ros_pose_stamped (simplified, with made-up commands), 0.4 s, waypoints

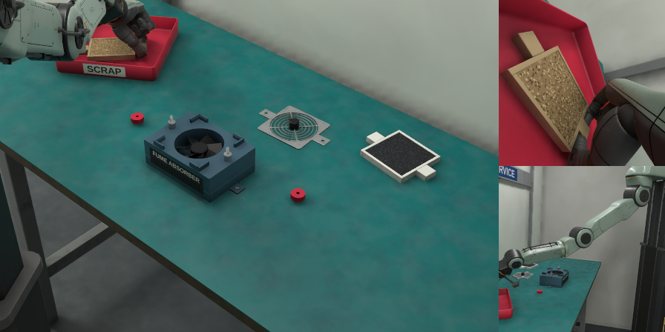R 881 59 7, 16 -47 -87, 95 31 0, 8, tips 23 37 128, 24 73 131, 8 54 75, -14 52 67. Base. Camera -693 -530 992, 76 16 -63, 21 -98 1
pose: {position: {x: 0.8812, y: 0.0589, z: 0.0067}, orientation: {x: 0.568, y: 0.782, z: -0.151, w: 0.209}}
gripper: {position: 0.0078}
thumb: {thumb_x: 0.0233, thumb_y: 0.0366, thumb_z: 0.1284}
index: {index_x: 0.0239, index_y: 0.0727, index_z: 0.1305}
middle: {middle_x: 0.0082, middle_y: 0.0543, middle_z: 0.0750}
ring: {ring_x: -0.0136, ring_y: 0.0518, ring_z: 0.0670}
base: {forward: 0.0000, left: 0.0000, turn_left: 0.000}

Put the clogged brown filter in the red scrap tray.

pose: {position: {x: 0.8812, y: 0.0580, z: 0.0053}, orientation: {x: 0.568, y: 0.782, z: -0.152, w: 0.209}}
gripper: {position: 0.0116}
thumb: {thumb_x: 0.0233, thumb_y: 0.0332, thumb_z: 0.1288}
index: {index_x: 0.0242, index_y: 0.0759, index_z: 0.1305}
middle: {middle_x: 0.0082, middle_y: 0.0550, middle_z: 0.0748}
ring: {ring_x: -0.0136, ring_y: 0.0528, ring_z: 0.0668}
base: {forward: 0.0003, left: 0.0000, turn_left: 0.000}
